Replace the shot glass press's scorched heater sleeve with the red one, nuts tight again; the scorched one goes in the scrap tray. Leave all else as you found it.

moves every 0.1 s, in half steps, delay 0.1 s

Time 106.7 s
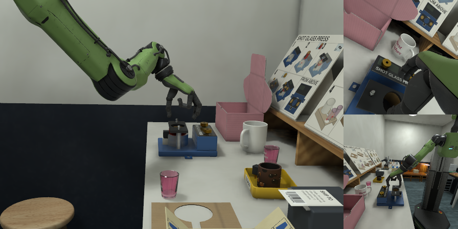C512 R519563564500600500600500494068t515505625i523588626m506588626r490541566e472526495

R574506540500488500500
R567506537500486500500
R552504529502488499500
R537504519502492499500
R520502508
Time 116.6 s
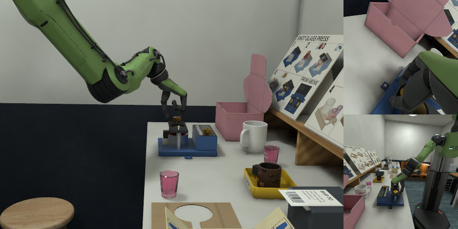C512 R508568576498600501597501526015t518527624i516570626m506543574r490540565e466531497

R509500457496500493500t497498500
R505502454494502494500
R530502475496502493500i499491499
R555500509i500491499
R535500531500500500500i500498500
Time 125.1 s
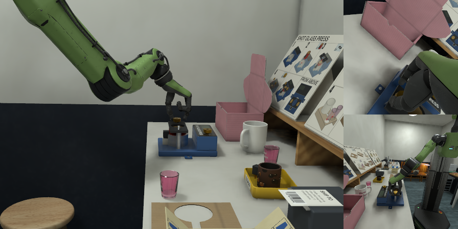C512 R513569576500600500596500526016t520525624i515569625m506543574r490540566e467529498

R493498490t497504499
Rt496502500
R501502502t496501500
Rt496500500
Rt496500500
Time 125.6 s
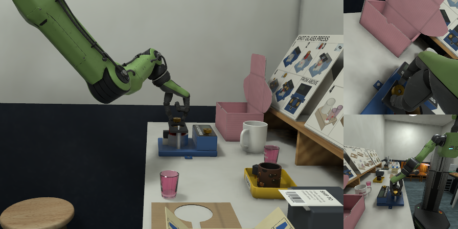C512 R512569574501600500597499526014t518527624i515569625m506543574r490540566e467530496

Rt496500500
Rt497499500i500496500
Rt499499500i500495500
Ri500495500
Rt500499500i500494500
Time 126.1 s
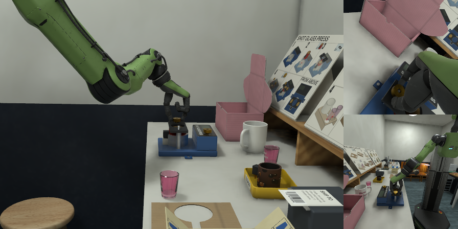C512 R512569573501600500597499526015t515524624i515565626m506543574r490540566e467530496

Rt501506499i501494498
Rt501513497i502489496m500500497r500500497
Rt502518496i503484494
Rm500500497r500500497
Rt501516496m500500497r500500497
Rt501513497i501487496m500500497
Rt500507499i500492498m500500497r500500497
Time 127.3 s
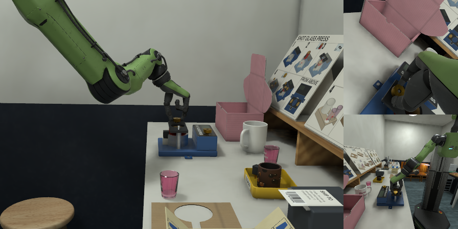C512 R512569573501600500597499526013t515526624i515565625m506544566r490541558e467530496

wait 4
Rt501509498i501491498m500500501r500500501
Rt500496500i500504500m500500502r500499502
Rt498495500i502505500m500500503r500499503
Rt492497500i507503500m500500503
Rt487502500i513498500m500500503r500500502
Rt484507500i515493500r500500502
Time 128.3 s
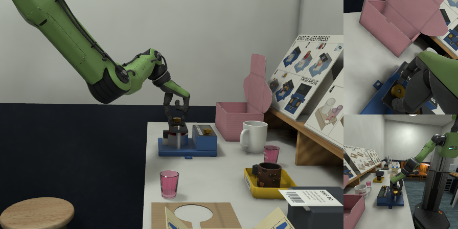C512 R512569573501600500597499526019t510522624i520569625m506544567r490541559e467530496

Rt489509500i510492500m500500502
Rt499511500i502490499
Rt509515499i493485496r500500501
Rt514517498i490483494m500500501
Rt515510499i492488496r500500501
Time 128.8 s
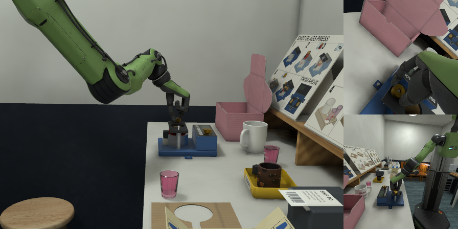C512 R512569573501600500597499526001t500534624i530557625m506543569r490541561e467530496

Rt515510499m500500501
Rt516510498i494488495
Rt515512496i494487493
Rt514514495i493487493
Rt513515494i493486493r500500501
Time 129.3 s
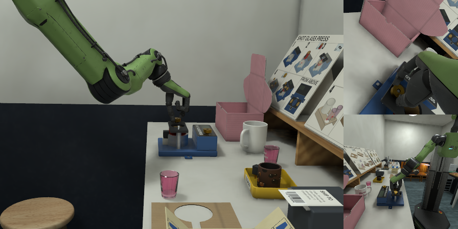C512 R512569573501600500597499526007t507530625i526560625m506543570r490541562e467530495

Rt513517494
Ri496484494m500500501
hold
Rt503498500i497503501
Rt501495500i499506501
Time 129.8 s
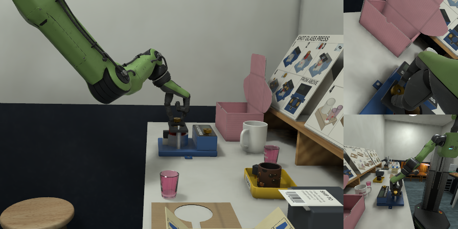C512 R512569573501600500597499526011t516527625i515563625m506543571r490541563e467530495

Rt500494500i499506500
Rt495496500i504504500
Rt488500500i511500500
Rt483506500i516495500
Rt484508500i514492500
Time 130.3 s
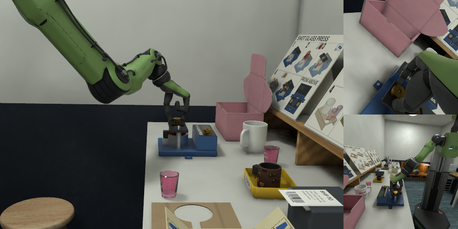C512 R512569573501600500597499526019t509522625i522568626m506544571r490541563e467530496

Rt494510500i506490499
Rt506514499i497487497
Rt514518497i491483494
Rt515511499
Rt514509499i493489496
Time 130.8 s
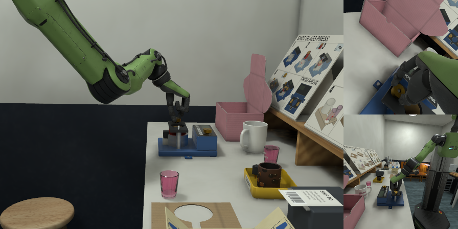C512 R512569573501600500597499526001t502534624i529556624m506544571r490541563e467530496

hold
Rt513510498
Ri494488495
Rt513512497
Ri494488494
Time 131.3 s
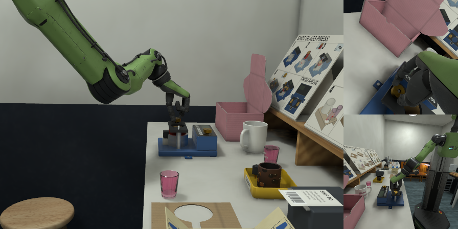C512 R512569573501600500596499526004t504531625i527558625m506544571r490541563e467530495

hold
Rt513513497
Rt500499499i500503500
Rt498497500i501505501
Rt497495500i502506500
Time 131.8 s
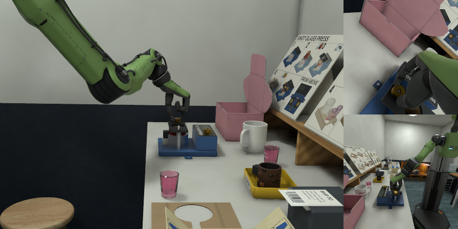C512 R512569573501600500596499526009t504529624i525562625m506544571r490541563e467530496

Rt497497500i503504500
Rt496500500i504500500
Rt495503500i505497500
Rt495504500i505496500
Rt498505500i502495500
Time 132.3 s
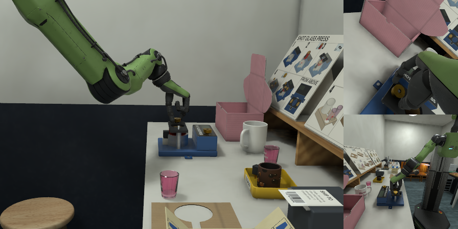C512 R512569573501600500597499526010t498528624i532563625m506544571r490541563e467530496

Rt505509500i497491499
Rt512515499i492485496
Rt514516498i490483494
Rt515510499i492488495
hold
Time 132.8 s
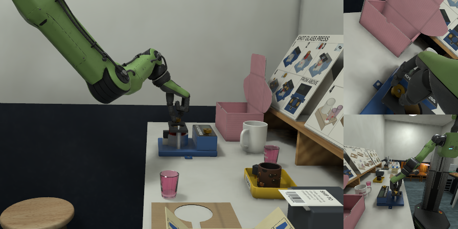C512 R512569574501600500597499526002t501533625i529557625m506544571r490541563e467530496

Ri494489495
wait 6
Rt507513498i495489496
Rt500504499i500498499
Rt495498499i504504500
Rt497496499i503505500
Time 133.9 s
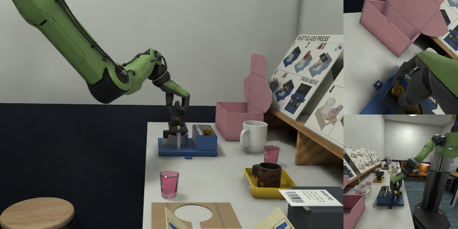C512 R512569574501600500596499526004t501532625i529558625m506544571r490541563e467530496

Rt502493500i498508500
Rt509492500i490508500
Rt514493500i486507500
Rt499500500i501500500
Rt501501500i499501500m500500501r500500501
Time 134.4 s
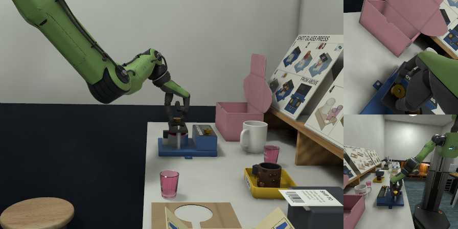C512 R512569573501600500597499526017t508524624i522568625m506544571r490541563e467530496

Rt505500500i496502500m500500503r500499503
hold
R500498500t507495500i495505500
R500494500500504500500i497504500
R500486500501506502500
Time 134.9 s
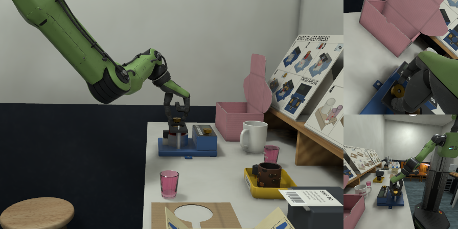C512 R512569573501600500597499526021t515521624i517572625m506543574r490540566e467530496

R500480500501506502500
R503474496500510500500
R510470490500516500500
R522476482500522500500
R531490472500528500500
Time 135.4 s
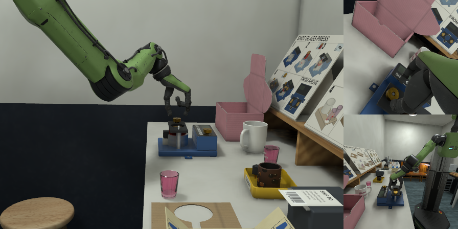C512 R513563572500600500598500517024t515520624i515574625m506544574r490540566e469528497

R538500466500532500500
R539504463500532500500
R539504463500532500500
R539504463500532500500
R538504464500532500500
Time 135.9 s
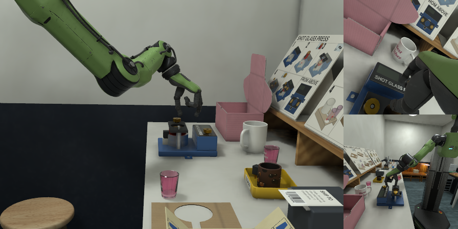C512 R524563563500600501599500486024t515520624i515574625m506544574r490540566e474524496

R538504464500532500500
R538504464500532500500
R537504467500532500500
R531502470500528500500
R525500475498522501500
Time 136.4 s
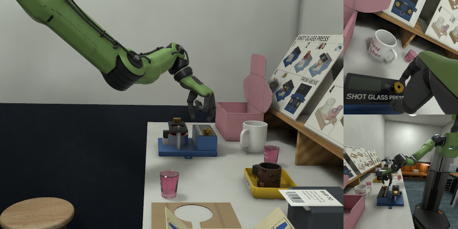C512 R533564555500600500592500460024t515520624i515574625m506544574r490540566e476521498

R517500482500516500500
R508500489
hold
hold
hold
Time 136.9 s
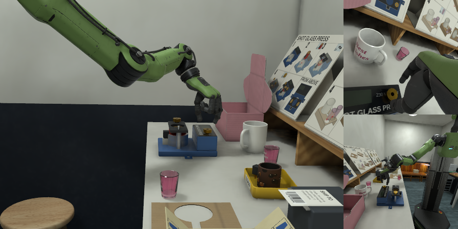C512 R537564551500600500586500449024t515520624i515574625m506544574r490540566e478519499

R502514499500496500500
R504526500500494500500
R504530500499492503500
R502526499500492500500
R500522500500492500500
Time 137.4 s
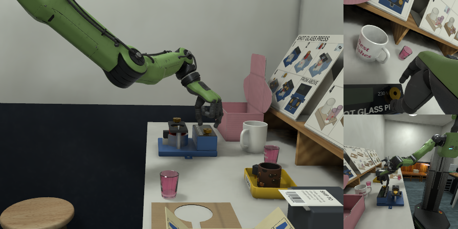C512 R538569551500600500588500452024t515520624i515574625m506544574r490540566e477520499

R500518500500492500500
R500510500
hold
hold
hold
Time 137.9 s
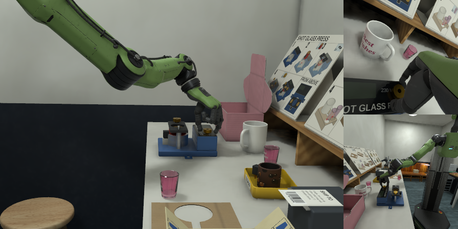C512 R538573551500600500590500457024t515520624i515574625m506544574r490540566e476521498

Rt500510500i500492500
Rt500504500i500498500
Rt500508499i501494499m500500499r500500499
Rt500505500i500495500m499500500r500500501
Rt500504500i500496500m500500501
Rt500503500m500500501r500500501
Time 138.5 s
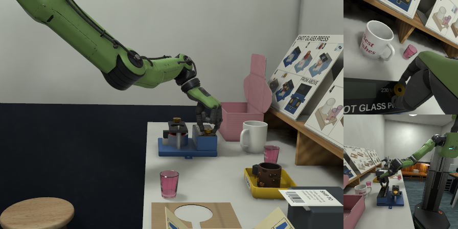C512 R538573551500600500590500457013t515528624i515567625m506543574r490540566e476521498

Ri500498499
Rt501507498i501493498m500500498r500500498
Rt501512496i502488496m500500497r500500497
Rt501513496i502487497m500500497
R500490500500504500500m500500497r500500497
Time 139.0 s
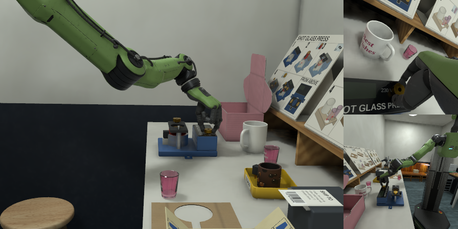C512 R538573551500600500590500457010t516530624i516566625m506543572r490540564e476521498

R498472501500510500500m500500497r500500497
R491456500500514500500m500500497
R473448496499516498500m500500497r500500497
R451458492498510496500
R431480489496500497500m500500497r500501497
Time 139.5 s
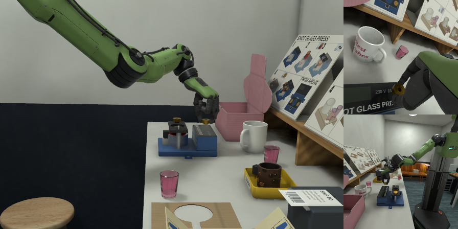C512 R532563550501600499585499448010t516530624i516566625m506544568r490540560e477520497

R423496487497492499500
R425502488498488501500i501487496m500500497r500501498
R439506492500490500500
R455512497501494502500m500501498r500501498
R472512499
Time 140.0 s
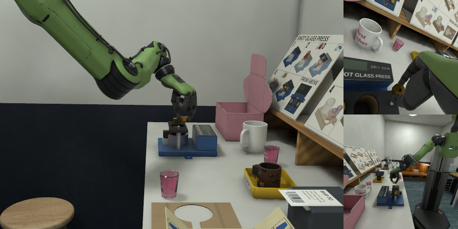C512 R516563548502600499589497454010t516530624i515565625m506544564r490541557e474526489

hold
R496502502
hold
R498500501500500500500
hold
R498500501500498500500
R498500501500496500500
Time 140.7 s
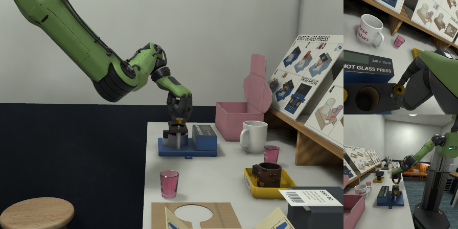C512 R514564547501600499589499454010t516530624i515565625m506545563r490542556e472527488

R500500500500496500500
R500500500500496500500
R498500501500496500500
R497500499500496500500
R497500499500496500500
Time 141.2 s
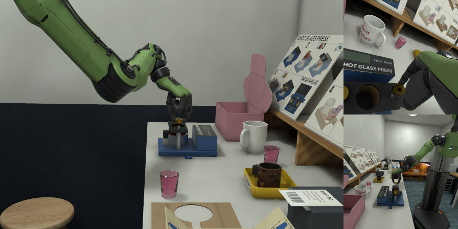C512 R514564548501600499590498457010t516530624i515565625m506545563r490542556e472527487

R498500501500496500500
hold
R500500500
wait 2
Rt499512497m500501499r500501500
R499500498
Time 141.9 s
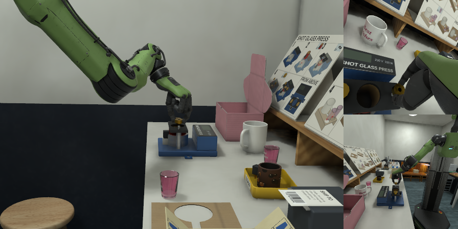C512 R513564548502600499591498460010t516530624i515565625m506545563r490542556e472528487

R499502498
hold
R500504500502498499500
R500506500502496499500
R500508500500494500500t502513497
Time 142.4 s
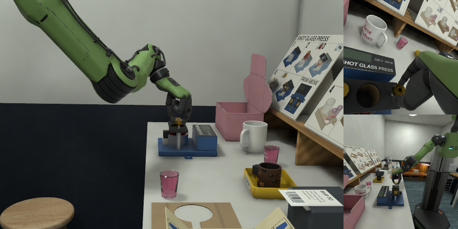C512 R514565547502600499592498460011t514529624i515565625m506546563r490543556e472528486

R500510500500494500500
R500510500500494500500
R498510501500494500500
R498508501
R500504500500498500500
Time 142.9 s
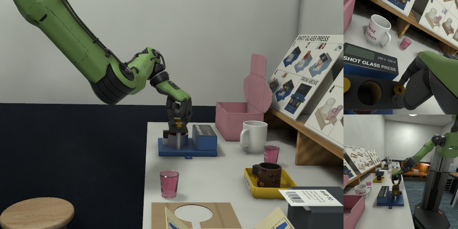C512 R514568548502600499594498465011t515530624i515565625m506546563r490543556e472528484

hold
hold
R498502501501510502500t501506498i501494498
R500502504502518504500t500501500i500500501
R510500515503522505500t500498500i500501500
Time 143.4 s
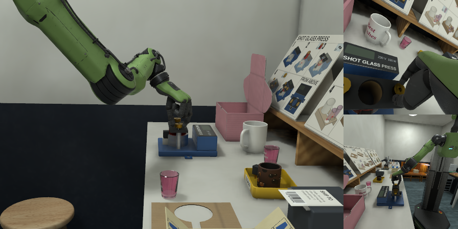C512 R514568548501600500592499460012t514530624i515567625m506546563r490543556e471529486

R516496526503520505500t501497500i500502500
R500496530504512507500t501498500
R479498520505504504500t501496500i500501500m500499504r500499503
R477498492500500500500m500498507r500498506
R484498466497500495500i500501500m500498507r500497507
